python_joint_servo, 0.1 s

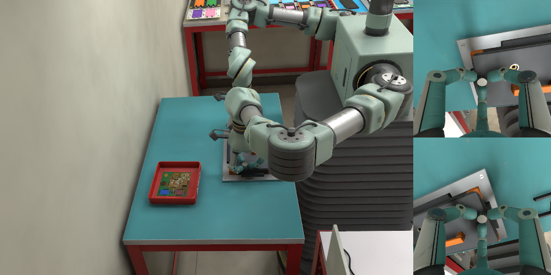R joints 103 10 -107 108 -107 86 31, 411 14 34, 0 0 -100, -78 -63 0, 22, tips 0 -19 132, 16 9 132, -17 10 132. L joints 98 47 -102 124 -119 98 -23, 410 206 34, 0 -1 -100, 37 -93 1, 22, tips 0 19 133, 17 -9 132, -16 -9 133. Torso joints 254. Base. Camera 403 1055 825, 10 -78 -62, -99 -6 -9
right.servo_j([1.800, 0.181, -1.872, 1.884, -1.864, 1.495, 0.537])
right.gripper.move(0.022)
right.move_thumb(0.000, -0.019, 0.132)
right.move_index(0.016, 0.009, 0.132)
right.move_middle(-0.017, 0.010, 0.132)
left.servo_j([1.714, 0.825, -1.783, 2.156, -2.073, 1.708, -0.393])
left.gripper.move(0.022)
left.move_thumb(0.000, 0.019, 0.133)
left.move_index(0.017, -0.009, 0.132)
left.move_middle(-0.016, -0.009, 0.133)
torso.move(0.254)
base.move(0.000, 0.000, 0.000)

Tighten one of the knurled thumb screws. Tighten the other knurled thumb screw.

right.servo_j([1.835, 0.169, -1.914, 1.882, -1.818, 1.442, -0.053])
right.move_index(0.016, 0.010, 0.132)
left.servo_j([1.650, 0.832, -1.696, 2.160, -2.124, 1.784, 0.180])
left.move_middle(-0.016, -0.009, 0.132)
